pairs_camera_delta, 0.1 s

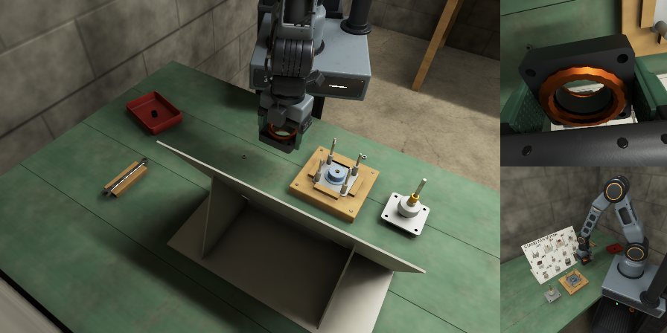R 72 -74 791, -2 67 74, 84 42 -35, 80. Base. Camera 1465, 1 -67 -74

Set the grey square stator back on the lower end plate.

position x=+55 y=+2 z=-25 rotation rx=-0.1 ry=+0.3 rz=-0.2 grip=-10 | base forward=+0 left=+0 turn_left=+0.0
